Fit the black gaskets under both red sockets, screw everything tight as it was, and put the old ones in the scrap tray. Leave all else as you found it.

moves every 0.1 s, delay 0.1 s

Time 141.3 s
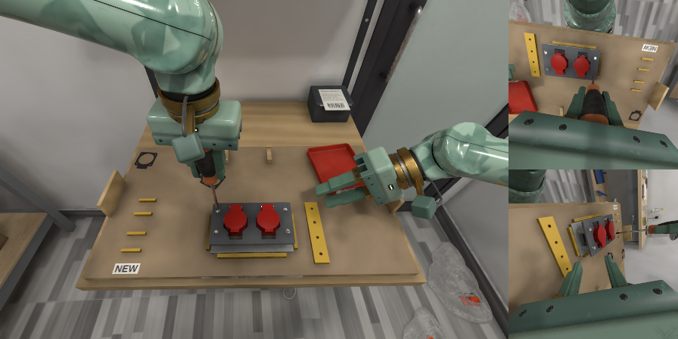C549 R530595315418557498443418499042e627548267 L479574312500600501402500520029e413495292 E500550

L500500499500561501500
L500500500500561501500
L500500500500561500500
L500499499500561500500
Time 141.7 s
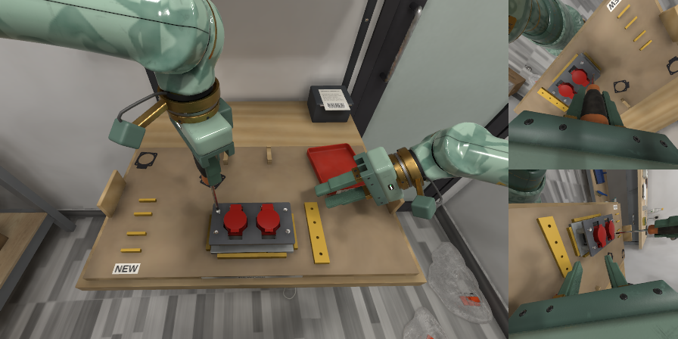C549 R530595315418557498443418499042e627548267 L479574312501600500464500593029e408508297 E500550

L500499499500560501500
L500500499500561501500
L501500499500561500500
L500500499500560500500e501529507
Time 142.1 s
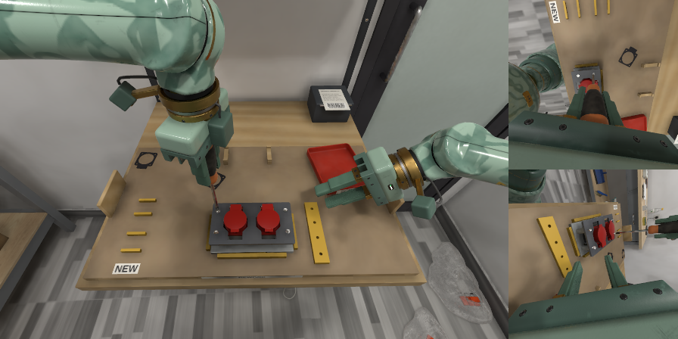C549 R530595315418557498443418499042e627548267 L479574312500600500540500591029e407516300 E500550

L500500499500561501500
L500500500500561501500
L500499500500561500500
L500499499499561500500
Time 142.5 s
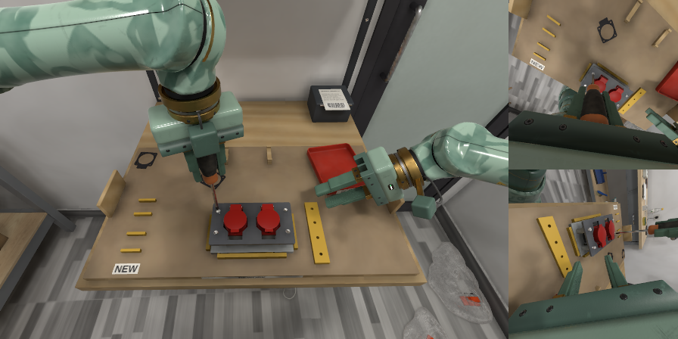C549 R530595315418557498443418499042e627548267 L479574312500600500599500516029e407529302 E500550

L500500499500561500500
L500500499500561500500e506525503
L500500499500561501500
L500501500500561501500e504512501
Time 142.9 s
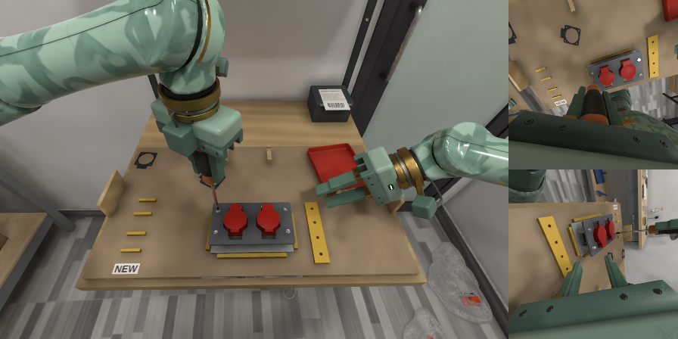C549 R530595315418557498443418499042e627548267 L479574312500600499581500441029e409537303 E500550

L500502500500556500500e501504500
L500505499500536500500e499501499
L500507499500510500500e498500499
L500504500500479500500
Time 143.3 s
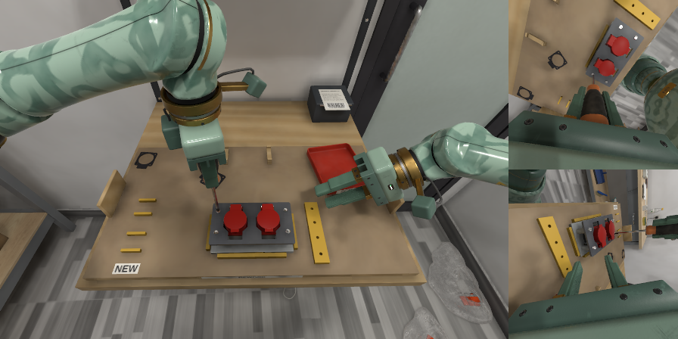C549 R530595315418557498443418499042e627548267 L479576312499600500529500404029e410541304 E500550

L500503500500455500500
L500503500499442500500
L500503499500439500500
L500503499500438500500
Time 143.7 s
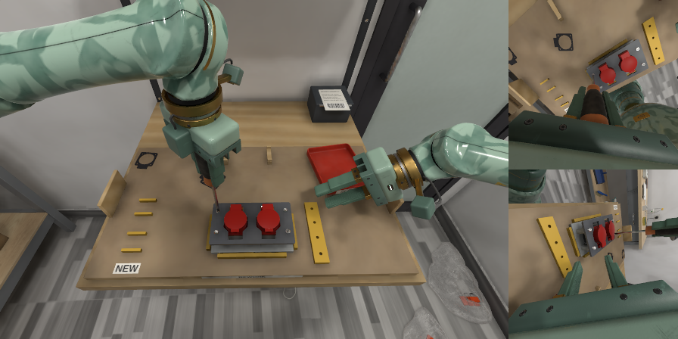C549 R530595315418557498443418499042e627548268 L479576312500600500586500449029e408531303 E500550

L500503499500438500500
L500503499500437499500e497481496
L500503499500437499500
L500503500499438499500e501485497
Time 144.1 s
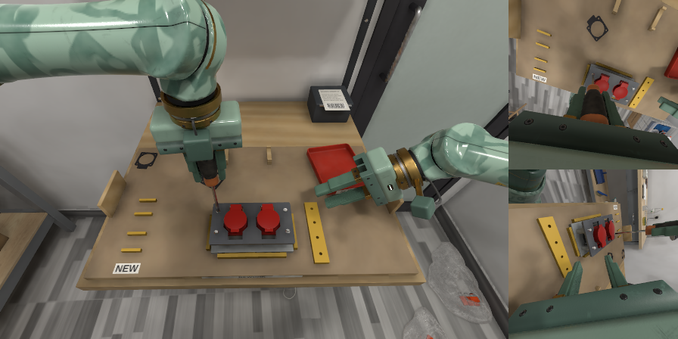C549 R530595315418557498443418499042e627548268 L479576312500600500594499535029e407522301 E500550

L500503500499437500500
L500503499500437500500
L500503499500437499500
L500503499500438499500
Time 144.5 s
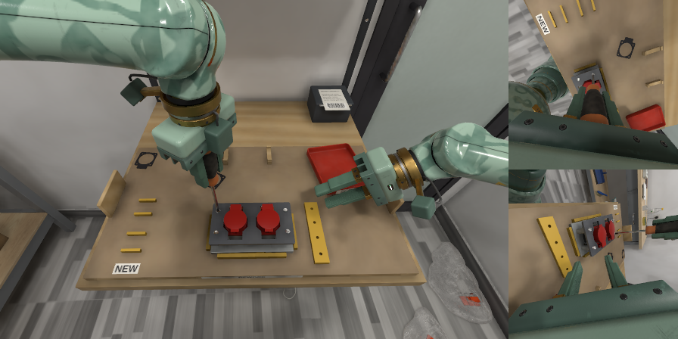C549 R530595315418557498443418499042e627548267 L479576312500600500542499591029e407515300 E500550

L500503499499438499500
L500503499499437500500
L500503499500437500500
L500503499500438500500
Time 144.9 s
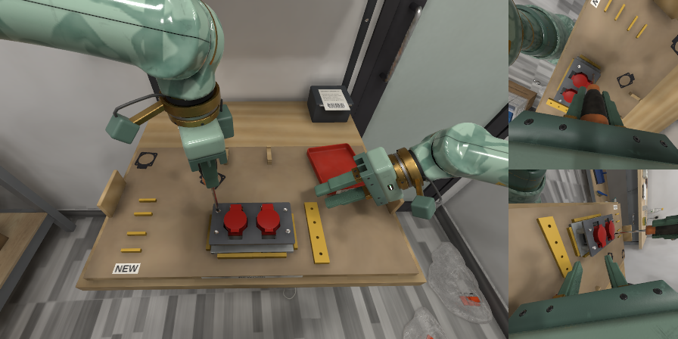C549 R530595315418557498443418499042e627548267 L479576312500600501455500589029e409505296 E500550

L500503499500438499500
L500503500500437499500
L500503499500437499500
L500503499500438499500e512484492
